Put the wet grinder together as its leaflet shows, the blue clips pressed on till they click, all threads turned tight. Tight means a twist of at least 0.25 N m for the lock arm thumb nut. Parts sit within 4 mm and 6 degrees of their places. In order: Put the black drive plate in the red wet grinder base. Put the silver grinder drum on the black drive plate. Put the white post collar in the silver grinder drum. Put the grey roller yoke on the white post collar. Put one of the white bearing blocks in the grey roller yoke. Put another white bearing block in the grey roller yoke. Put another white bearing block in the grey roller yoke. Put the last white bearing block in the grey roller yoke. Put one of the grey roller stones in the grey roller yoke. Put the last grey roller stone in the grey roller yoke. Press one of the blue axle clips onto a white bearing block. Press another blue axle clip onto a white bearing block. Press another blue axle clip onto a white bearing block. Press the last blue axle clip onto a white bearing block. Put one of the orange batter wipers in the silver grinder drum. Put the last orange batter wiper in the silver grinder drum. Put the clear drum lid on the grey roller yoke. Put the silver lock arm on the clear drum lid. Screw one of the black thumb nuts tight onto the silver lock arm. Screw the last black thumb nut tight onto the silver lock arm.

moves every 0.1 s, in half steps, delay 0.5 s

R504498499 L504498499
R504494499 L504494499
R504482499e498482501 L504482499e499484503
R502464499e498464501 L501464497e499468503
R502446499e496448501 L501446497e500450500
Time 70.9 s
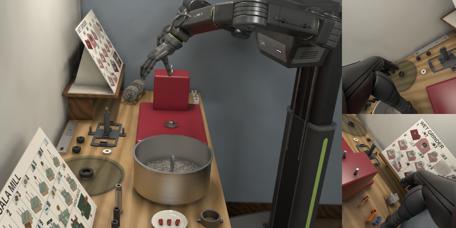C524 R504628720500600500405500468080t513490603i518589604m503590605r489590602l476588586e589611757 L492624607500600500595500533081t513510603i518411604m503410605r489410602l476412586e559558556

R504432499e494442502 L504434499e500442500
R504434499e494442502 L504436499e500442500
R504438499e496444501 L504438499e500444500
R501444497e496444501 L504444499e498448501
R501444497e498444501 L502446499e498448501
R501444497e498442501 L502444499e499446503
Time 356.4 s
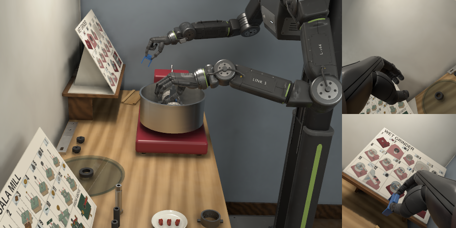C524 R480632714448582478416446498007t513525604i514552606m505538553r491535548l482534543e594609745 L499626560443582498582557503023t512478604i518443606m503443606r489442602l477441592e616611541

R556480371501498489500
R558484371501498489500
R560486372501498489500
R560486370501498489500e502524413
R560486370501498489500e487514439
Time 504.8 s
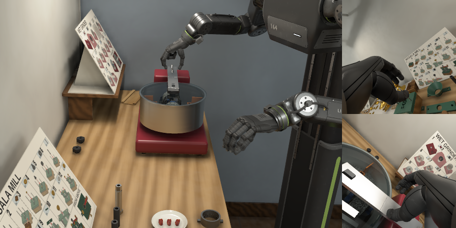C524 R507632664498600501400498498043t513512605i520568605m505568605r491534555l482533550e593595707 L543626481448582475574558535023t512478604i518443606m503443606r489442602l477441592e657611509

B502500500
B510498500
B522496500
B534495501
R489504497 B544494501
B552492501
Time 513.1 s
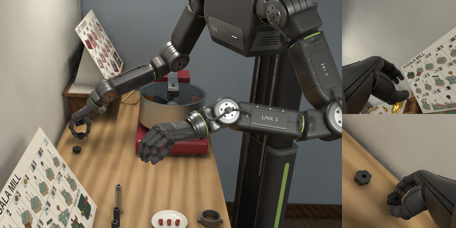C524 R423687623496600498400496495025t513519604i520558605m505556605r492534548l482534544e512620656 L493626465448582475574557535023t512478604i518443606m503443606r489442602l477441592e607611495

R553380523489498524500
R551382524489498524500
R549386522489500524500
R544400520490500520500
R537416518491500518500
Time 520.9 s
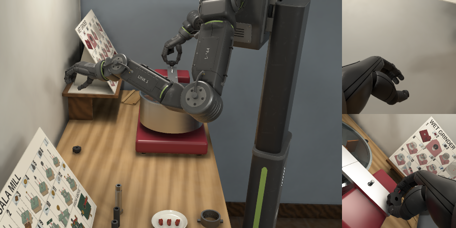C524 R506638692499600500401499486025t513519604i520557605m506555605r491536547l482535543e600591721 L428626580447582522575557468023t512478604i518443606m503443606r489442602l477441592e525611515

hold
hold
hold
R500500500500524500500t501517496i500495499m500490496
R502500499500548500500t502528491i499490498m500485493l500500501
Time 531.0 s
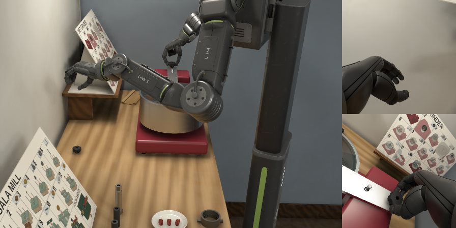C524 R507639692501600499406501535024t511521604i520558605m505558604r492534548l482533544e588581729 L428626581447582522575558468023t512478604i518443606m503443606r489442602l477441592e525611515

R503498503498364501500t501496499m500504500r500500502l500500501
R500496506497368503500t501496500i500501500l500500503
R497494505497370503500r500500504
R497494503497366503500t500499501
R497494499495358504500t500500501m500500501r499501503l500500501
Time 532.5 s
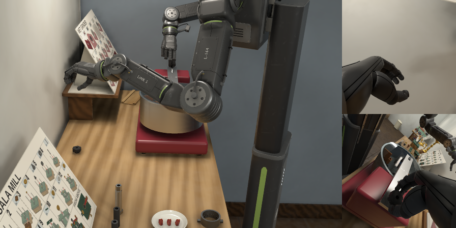C524 R506639692500600500501500400026t513521604i520561605m505560605r492534555l482533549e573577731 L428626580447582522575557468023t512478604i518443606m503443606r489442602l477441592e526611515

R503498497499636503500t506531487i497483495m499484494r500500498l500500498
R503498497497632503500r500500498l500500498
R503498495499630504500i497483495r500500498
R501498496499634504500t506531486r500500498l500500498
R499498496502640506500
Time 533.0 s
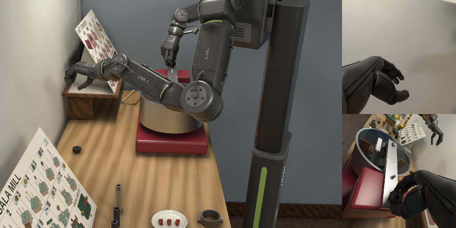C524 R506639692502600502432503427023t511523604i521559605m505558605r492534551l483534546e584571733 L428626580447582522575558468023t512478604i518443606m503443606r489442602l477441592e526610515

R497496499502640508500t505525490i499486496m500488496r500501499
R497496499502606506500t502510498i499495499m500495499l500500501
R497496499501556504500t500499500i500501500m500501500r500500501
R497498499501482502500i499502500
R500500500502420499500t501500499i500503500m500502499
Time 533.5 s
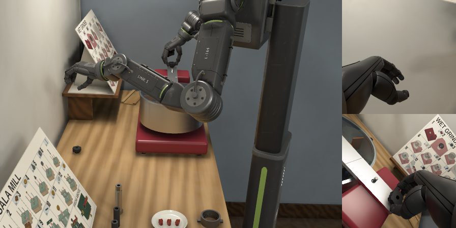C524 R507639692503600500401503512023t511523604i520559605m504557605r492533549l482534544e590574731 L428626581447582522575558468023t512478604i518443606m503443606r489442602l477441592e526611515

R502500499500378500500t501500500i500503500m500503500
R504498501500360500500t501497500i500504500m500505500r500500501
R501496504498362501500t501495500r500500502l500500501
R497494505497370503500t501497500i500501500m501503500
R495494504495374504500m501501500l501498503
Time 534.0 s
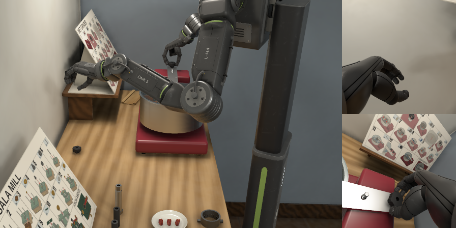C524 R507639692502600500402502520029t511518604i520561605m504559604r492534549l482534545e588580729 L428626580447582522575557468023t512478604i518443606m503443606r489442602l477441592e525611515

R496494499495368504500t501500500r500500502
R497494497494360502500l500499503e424526499
R499494496494354502500
R499494496494376502500t500505500i500495500m500495500r499500503l500501502e412524492
R499494496496422499500t500511500i500490500m500490500
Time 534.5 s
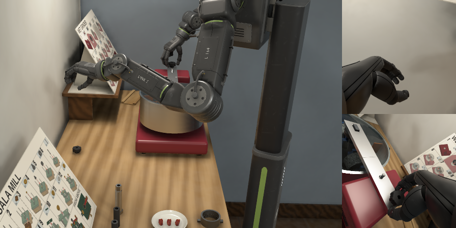C524 R507640692503600502421503439036t512515604i520564605m505564605r492534551l482534546e588570733 L428626581447582522575557468023t512478604i518443606m503443606r489442602l477441592e526611515

Rt500506501i500494501m500494501l500500501
R504496499499490498500t501506499i500498499m500500499r500501500
R504498501500524500500t502518494i499492497m500495497r500500498l500500498
R504500501501570502500t503530487i498486495m500489494
R504500499503612501500t503530487i498485496m500487495r500500498
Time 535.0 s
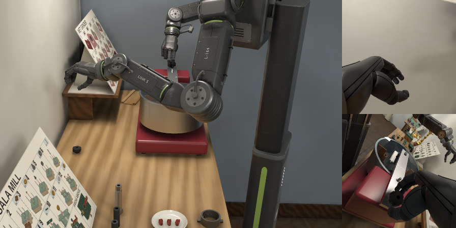C524 R506639692500600500497500400029t512519604i520561605m505560605r492533555l482533549e573575732 L428626581447582522575557468023t512478604i518443606m503443606r489442602l477441592e526611515

R504498499503634501500t504531486i497481494m499484494r500500498l501501498
R503498497501638502500r500500498
R501498497499632503500r500500498l501501498
R501498497497626503500r500500498l500500498
R499498498497628505500
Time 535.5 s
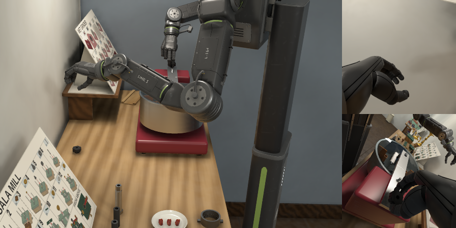C524 R506639692501600502462502408023t512523604i520560605m505559604r491534553l482533548e578573733 L428626581447582522575558468023t512478604i518443606m503443606r489442602l477441592e526610515

R499498496499634504500r500500498l500500498
R497496499502640506500
R497496499502638508500t504524491i499486497m501489497
R496496501502600506500t502509498i500495499m500496499l500500501
R498496501501548504500t501500500i500501500m500501500r500500501
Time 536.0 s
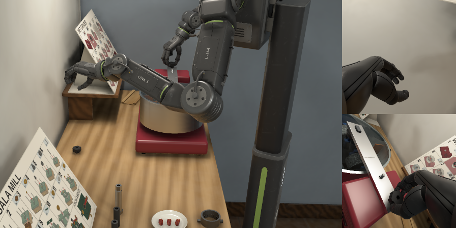C524 R507639692503600501406503466023t512523604i520560605m504558604r492534550l482534545e589569733 L428626580447582522575557468023t512478604i518443606m503443606r489442602l477441592e525611515

R498498501503474501500t501500500i499503500m499502500
R500500500502414499500t501500500i499504500m500503500
R502500499502376499500t501500499i500504500m500503500
R504498501498362501500t500499499i500504500m500503500
R501496504496364501500i500501500m500501500e495442518
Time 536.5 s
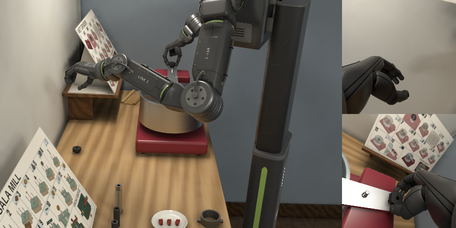C524 R507639692501600499410501543026t511520604i520559605m504558604r492534549l482534545e586581729 L428626580447582522575557468023t512478604i518443606m503443606r489442602l477441592e525611515

R497494505497372503500i500498500
R495494506497372505500m500498500
R496494501497366503500t500497500i500499500m500499500r500500502l500500501
R497494497494358502500m500501500
R498492494494354500500e408532493
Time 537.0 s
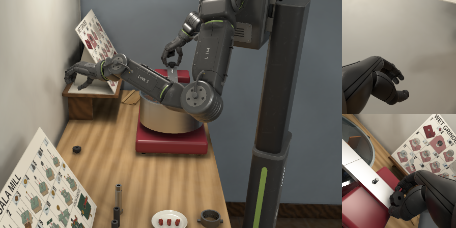C524 R507640692503600501408504460033t512518604i519564605m504562604r492534550l482534545e589570733 L428626581447582522575557468023t512478604i518443606m503443606r489442602l477441592e526611515

R501492496494380500500i500499500e418524492
R501494496496426499500e441514493
Rm501500500r500500502l501499502
Rt501500501i500501501m501501501
R504498499500496500500i500501500l501499502
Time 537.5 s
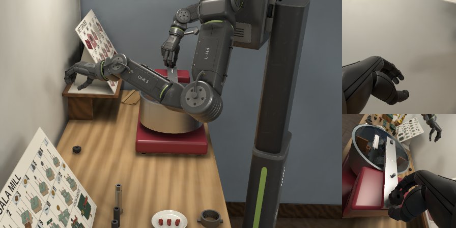C524 R506640692501600502470502404035t512515604i520563605m504562604r492534552l482534546e578572733 L428626580447582522575557468023t512478604i518443606m503443606r489442602l477441592e526611515

Rr500500502
Rl500500502
hold
Rt500504500i500497500m500496500
R502500499500502500500t500509500i500492500m500491500
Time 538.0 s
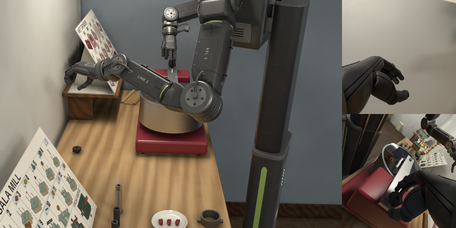C524 R506639692501600500503500400036t512515604i520563606m505563605r492533554l482533548e571573732 L428626580447582522575558468023t512478604i518443606m503443606r489442602l477441592e526611515

R502500499500504500500t500504499i500499500m500498499
Rt501514497i500494499m500494498r500501499l500500499
R502500499500514500500t503525491i499488497m500489495r500500497l500500498
R502500499501554502500t504532487i498483495m500485494
R502500499503596501500t504530487r500500498l501500498
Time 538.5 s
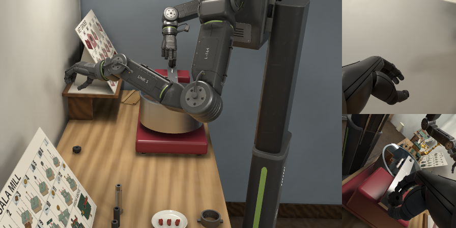C524 R506639692501600500503500400027t512520605i520560605m505559606r492533555l482533550e571573732 L428626580447582522575557468023t512478604i518443606m503443606r489442602l477441592e526611515

R504500499503628501500t504532486i498482494m499483493r500500498l501500498
R504500499501638502500m499483494r500500498
R504498499499636503500r500500498l500500498
R501498497499628503500r500500498l500500498
R501500497499624503500
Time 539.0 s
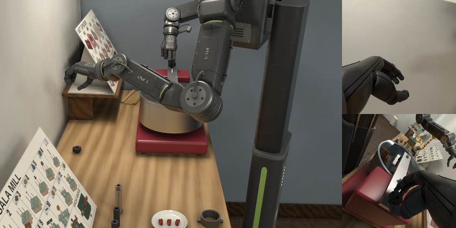C524 R506639692501600501478501402023t512523604i520559605m506558604r492534553l482533548e576572733 L428626581447582522575557468023t512478604i518443606m503443606r489442602l477441592e526611515

R501500497499626504500t507532486r500501498l500501498
R499498498500634506500
R497498499502640506500
R498496501502620506500t504517495i498491498m499491497
R498498501502578506500t500501500i500501500m500501500r500499501l500499501
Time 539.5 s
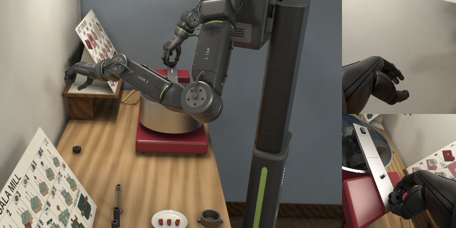C524 R507639692503600501405503468023t510522604i521558605m506558605r492533550l482533545e588568733 L428626580447582522575557468023t512478604i518443606m503443606r489442602l477441592e525611515

R498498501503512503500t499500500
R500500500503442501500t500500499i500502500m500502500
R502500499501392497500t501500499i500503500m500502500
R504500501499364498500t500500499i500504500m500503500
R503498503498362501500t501495500i500504500m500505500r500500502l500500501e505436517
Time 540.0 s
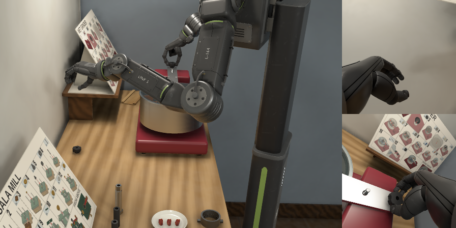C524 R507639692500600499410501544026t509520604i521558605m506558605r492534549l482533544e585579730 L428626580447582522575557468023t512478604i518443606m503443606r489442602l477441592e525611515

R499494504497370503500t502495501m500505500r500500503l500500503
R495492504497378505500t502497501i499501501l500499503
R495494504497374503500m500501500l501499502
R496494499495364504500t501501500m500498500r500500502l500500501
R499494496494356502500l500500501
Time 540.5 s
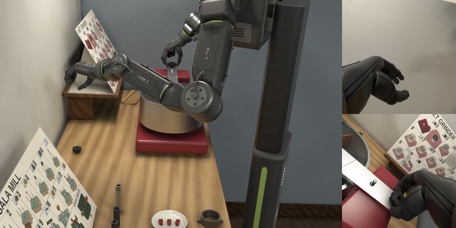C524 R507640691504600501403504478032t510518604i521563605m506563605r492533550l482533545e589570733 L428626581447582522575558468023t512478604i518443606m503443606r489442602l477441592e525611515

R498494494494360502500t501503500i500496500r500501503l500501502e405526492
R499494496494398500500t501509500i500491500m500493500
Rt500511500i500494500m500489500
R501496497499480498500t501500500i500498499m500497500
R504496499500504500500t500508498i499494498m499499499r499500499
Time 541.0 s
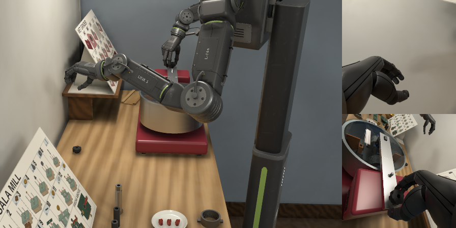C524 R507640692501600502468502405036t512515604i520564606m506564605r492533554l482532548e580570734 L428626581447582522575557468023t512478604i518443606m503443606r489442602l477441592e525611515

R504498501502548499500t501519494i498489497m499494497r499500497l500500498
R503500501501592502500t502524492i498488497m499492496
R502500499503622501500t503524492i498486497m500489496l501500498
R502498499501634502500t504528489i498482495m500486495r500500498l501501498
R502498499501632502500t504530487i497480494m500485494r500500498
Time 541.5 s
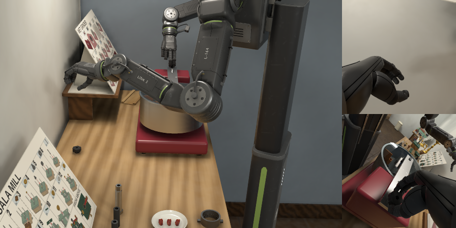C524 R506639692501600500498500400027t513520605i520559605m505560605r492534555l482533550e571572733 L428626580447582522575557468023t512478604i518443606m503443606r489442602l477441592e526611515

R501498497499624503500t505531486i497480493m500484494r500500498l500500498
R501498497499620504500r500500498l500500498
R501498497499622504500r500500498
R499498498500630506500
R497498499502638506500t507532485i496481494m499485494r500501498l500501498
